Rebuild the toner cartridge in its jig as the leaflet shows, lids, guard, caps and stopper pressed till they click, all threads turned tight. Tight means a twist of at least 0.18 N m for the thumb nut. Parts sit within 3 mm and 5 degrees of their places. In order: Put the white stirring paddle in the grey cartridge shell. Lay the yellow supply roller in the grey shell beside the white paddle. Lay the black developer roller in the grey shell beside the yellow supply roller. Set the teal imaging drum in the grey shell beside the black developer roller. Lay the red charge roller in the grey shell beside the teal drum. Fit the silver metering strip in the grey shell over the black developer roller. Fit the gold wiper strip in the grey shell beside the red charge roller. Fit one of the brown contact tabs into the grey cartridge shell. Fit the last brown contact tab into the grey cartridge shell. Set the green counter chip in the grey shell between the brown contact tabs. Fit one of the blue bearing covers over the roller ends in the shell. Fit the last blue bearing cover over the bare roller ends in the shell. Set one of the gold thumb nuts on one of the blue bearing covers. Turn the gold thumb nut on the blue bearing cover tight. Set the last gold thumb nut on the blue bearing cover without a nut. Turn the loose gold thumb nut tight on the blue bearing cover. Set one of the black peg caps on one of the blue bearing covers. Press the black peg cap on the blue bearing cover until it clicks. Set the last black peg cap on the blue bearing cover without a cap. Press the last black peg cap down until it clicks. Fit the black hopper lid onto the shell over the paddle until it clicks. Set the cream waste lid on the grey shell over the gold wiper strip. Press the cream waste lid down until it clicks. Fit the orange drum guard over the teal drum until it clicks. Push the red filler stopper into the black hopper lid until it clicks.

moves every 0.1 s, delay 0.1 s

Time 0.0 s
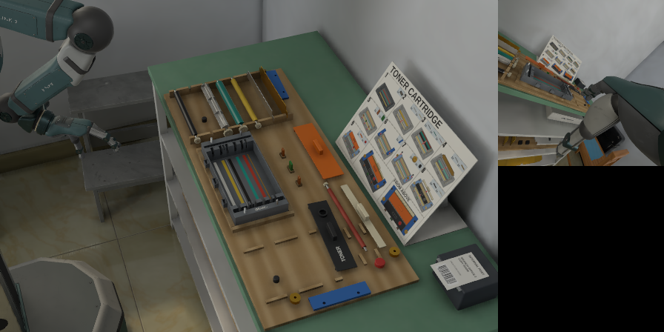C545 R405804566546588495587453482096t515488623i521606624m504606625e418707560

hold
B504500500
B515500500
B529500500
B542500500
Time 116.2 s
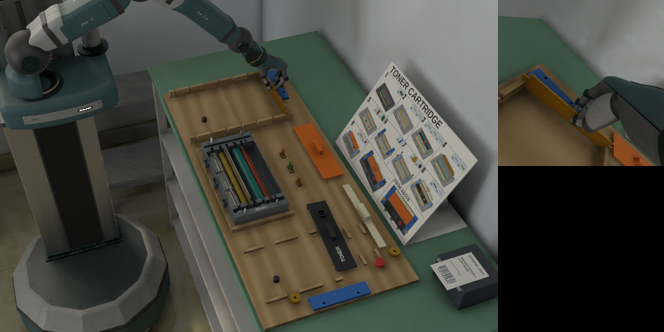C545 R521834671500600499594500534004t516536624i524555625m506555625e433723636

Rt500505500i500496500
Rt500502500i499499500m501500500
Rt502516494i498494497m500493496
Rt504531485i496487493m499486491
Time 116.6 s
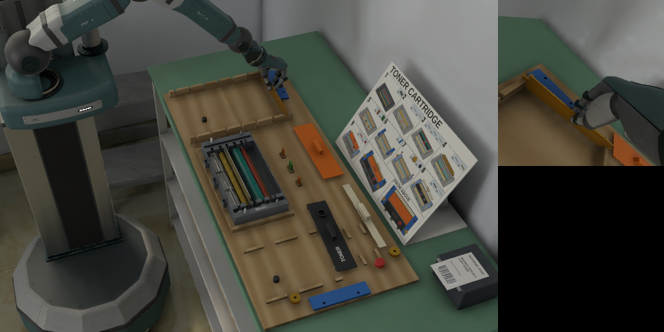C545 R521833671501600500594500534000t515537625i524552626m507552626e433723636

Rt506540476i495481489m497480487
Rt506537477
Rt506537478i495481490
Ri495480490
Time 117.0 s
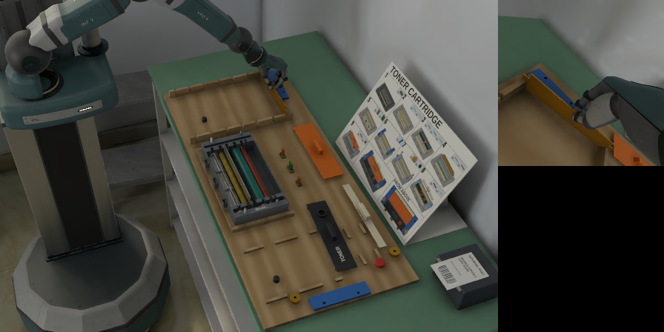C545 R521834671501600500594500534000t515541623i523551625m506551625e433723636

hold
R499497500
R499493500
R499486500
R499479499
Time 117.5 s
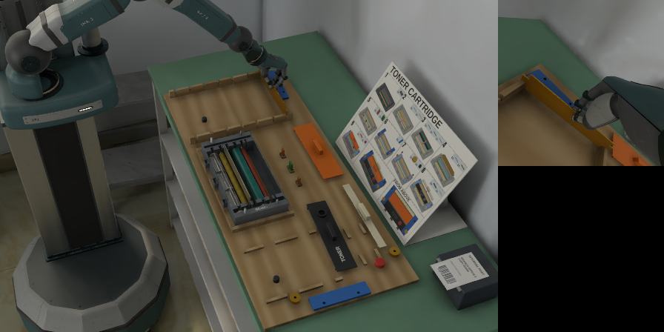C545 R522832672501600500594500534000t515541623i524551625m507551625e433722636

R491475497
R477474492500500499500
R465476488501500498500
R458481485501500497500
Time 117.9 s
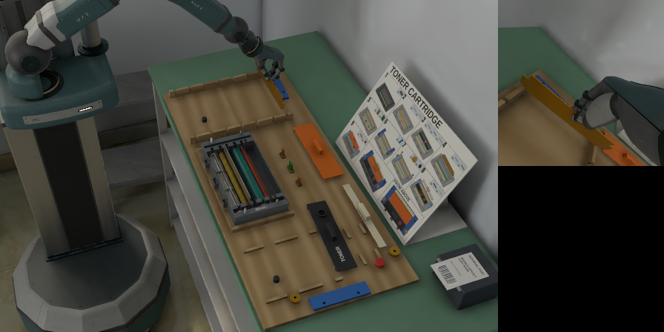C545 R517823670501600500594499534000t515541624i524551625m507551625e428712634

R455487485
R454490485500499498500
R455491485500500498500
R458492486501500498500
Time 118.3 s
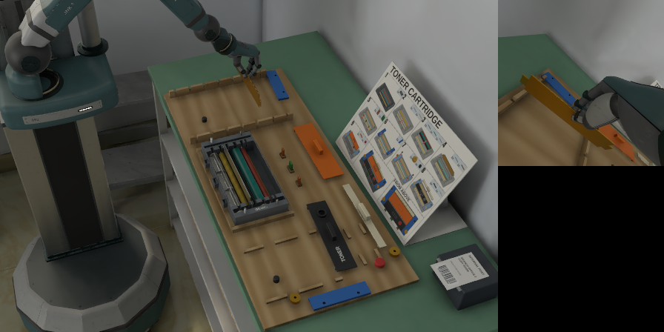C545 R499816664506600501594494535000t515541624i524551625m507551625e416698630

R466494488
R475495491500500499500
R485497495
R493499498
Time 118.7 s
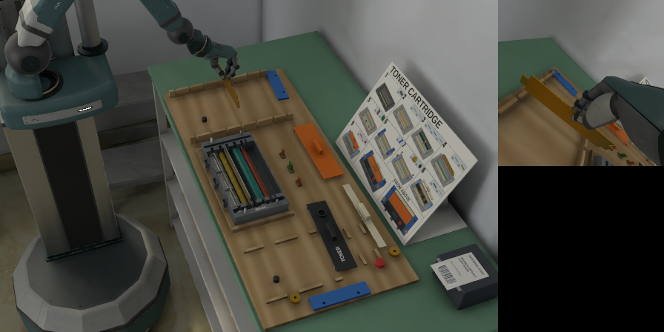C545 R485814659509600502593491534000t515541624i524551625m507551625e408690627

hold
hold
hold
B502500500
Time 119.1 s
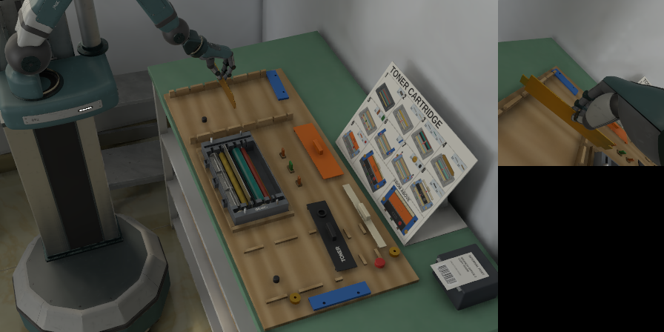C545 R482813658509600502593491535000t515541624i524551625m507551625e407689627

B510500500
B522500500
B533500499
B543500499
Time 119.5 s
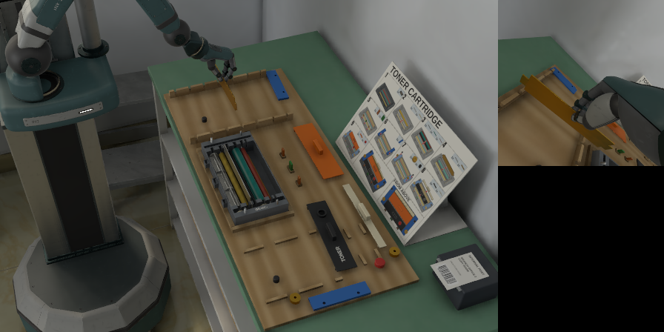C545 R484813654509600502593491535000t515541624i524551625m507551625e408689623

B551500499
B558500499
B563500499
B566500499
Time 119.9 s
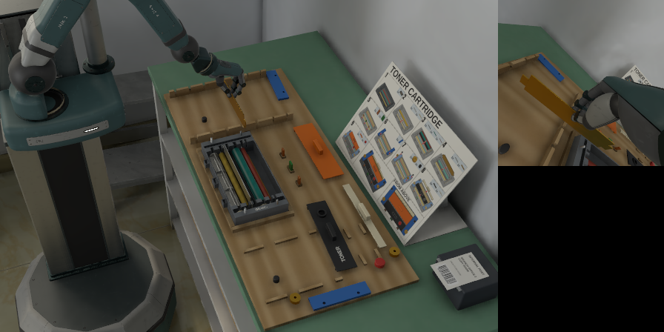C545 R491813633509600502593491534000t515541624i524551625m507551625e416689603

B566500499
B565500499
B562500499
B557500499
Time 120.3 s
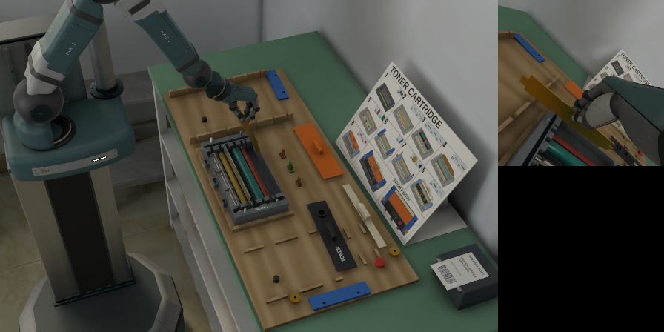C545 R501813606509600502594491534000t515541624i524551625m507551625e425689576

B550500499
B541500500
B531500500
B520500500
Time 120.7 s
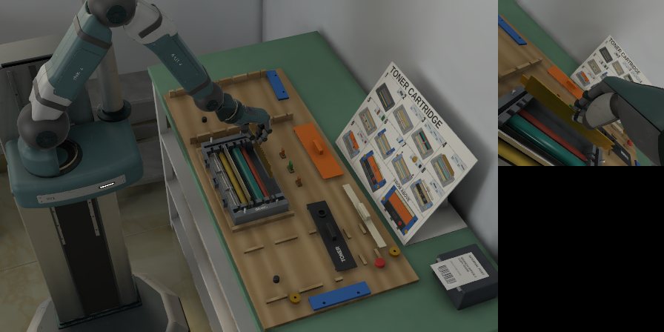C545 R508813585509600502594491534000t515541624i524551625m507551625e433689555

Ri494481490m497480486 B509500500
hold
hold
hold
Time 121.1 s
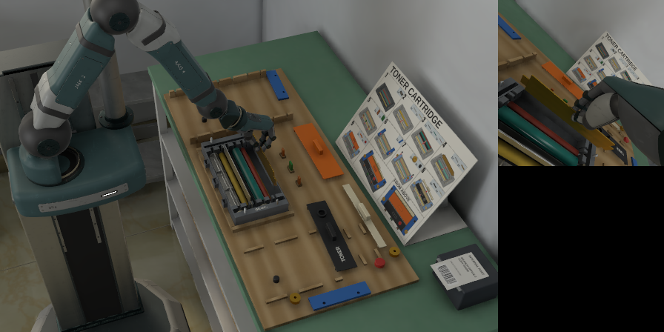C545 R510813580509600502594491534000t515541624i524551625m507551625e435689550

hold
hold
hold
R498503506500499502500
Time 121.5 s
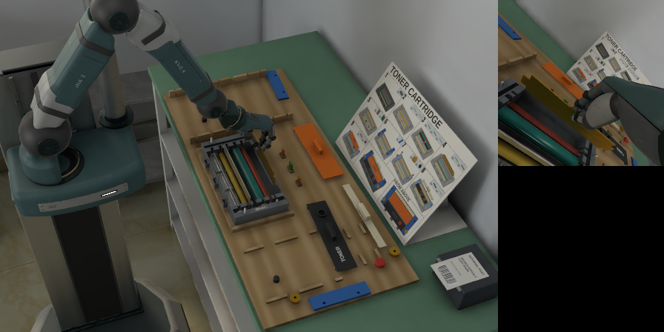C545 R510813580509600502594491534000t515541624i524551625m507551625e435689550

R497506511500499504500
R497506513500499504500
R497505511500499503500
R498502507500500502500
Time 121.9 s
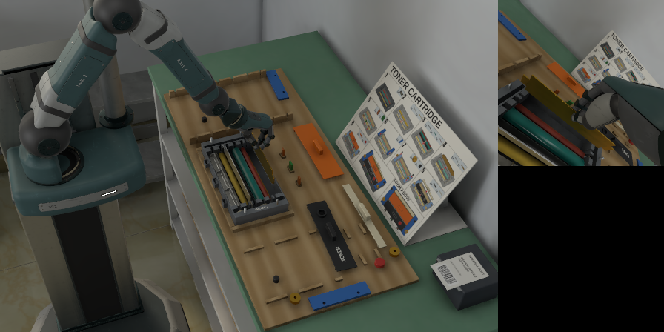C545 R509815584505600502594495535000t515541624i524551625m507551624e436691552

hold
hold
R499500500500500500500
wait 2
B503500500
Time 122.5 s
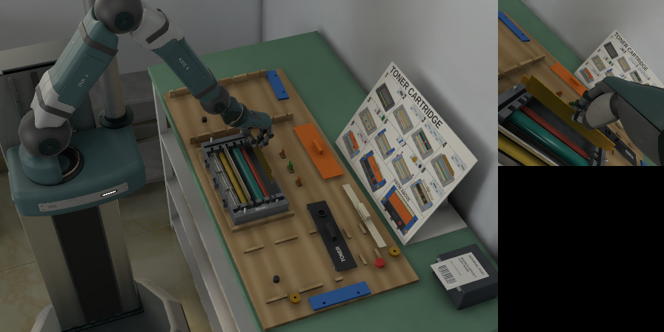C545 R509816586503600502594497535000t515541624i524551625m507551624e436691553

B510500500
B514500500
B510500499
hold
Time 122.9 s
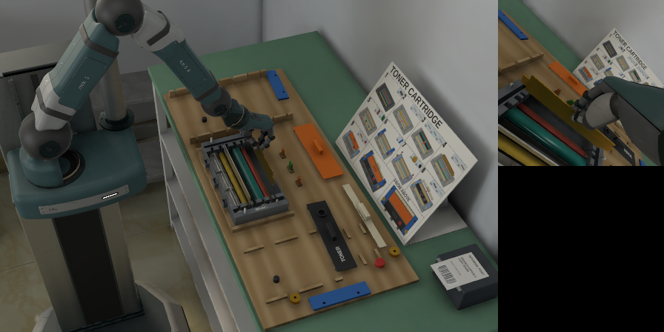C545 R510816583503600502594497535000t515541624i524551625m507551624e437691550

hold
hold
hold
hold
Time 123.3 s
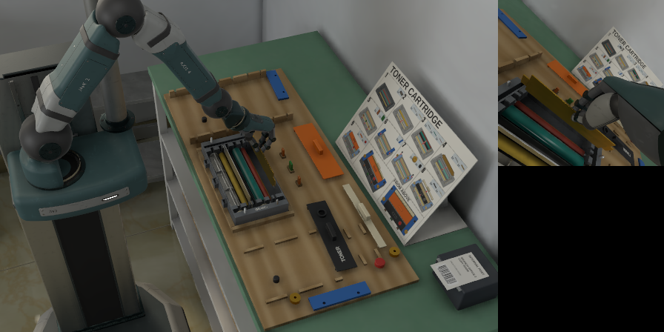C545 R510816582503600502594497535000t515541624i524551625m507551624e437691549

Rt505536479m498480487
hold
hold
R500508500500500499500
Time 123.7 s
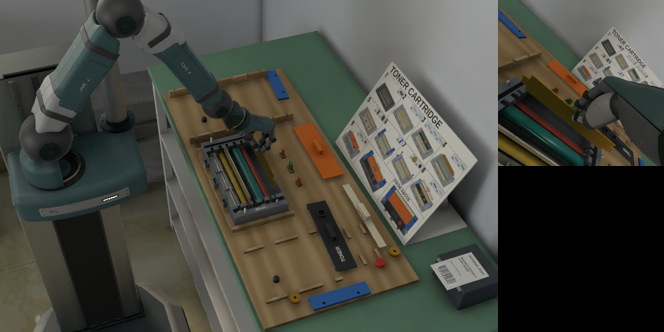C545 R510816582503600502594497535000t515541624i524551625m506551625e437691549

R501515501500499498500
R501515501
R500510500
R499504500
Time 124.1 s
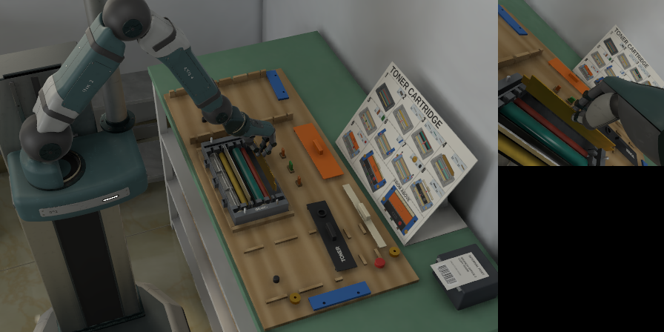C545 R510821582504600502593495536000t515541624i524551625m506551625e441694550

hold
hold
hold
R500501500
R500503500501501500500
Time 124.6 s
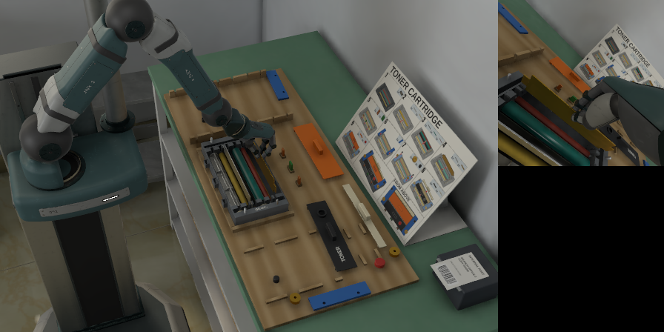C545 R510822582504600502593495536000t515541624i524551625m506551625e441695551

R500504501
R500505500
R500505500
R500505500
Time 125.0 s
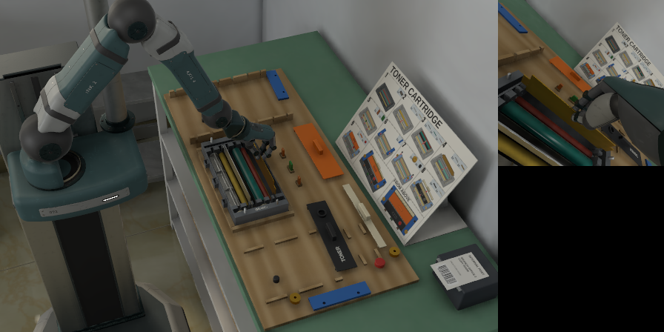C545 R510823582504600503593495535000t515541624i524551625m506551625e443696551

R500505500
R500505500
R500505500
R500504500
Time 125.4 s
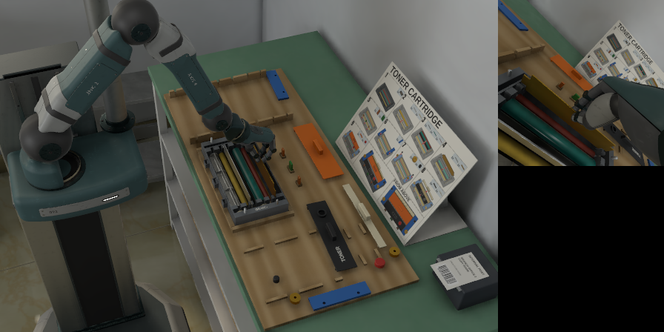C545 R510826582504600503594495535000t515541624i524551625m506551625e444697552

R499504500
R499505500
R500506499
R500505499
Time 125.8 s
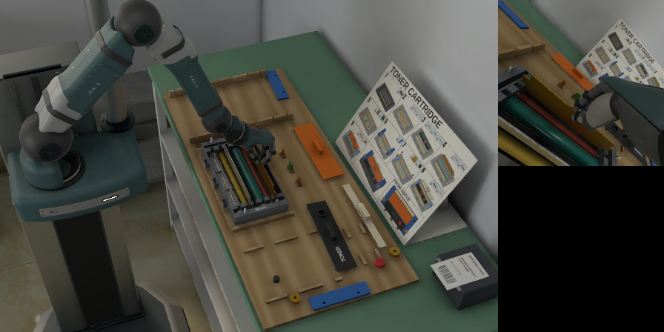C545 R510828582504600503593495535000t515541623i524551625m506551625e445699552

R500504500
R500505500
R500505500
R500505500t504536480m498480488
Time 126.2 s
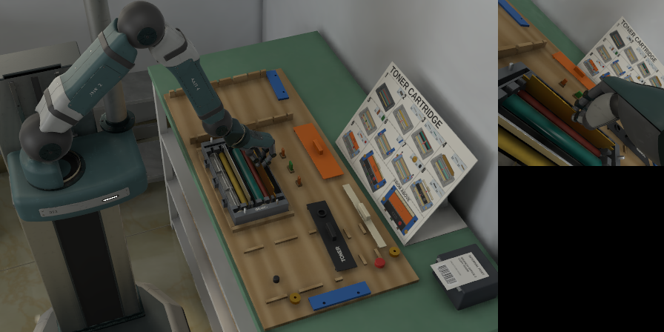C545 R510831582504600503593495535000t515541623i524551625m506551625e447700553

R499504500
hold
hold
hold
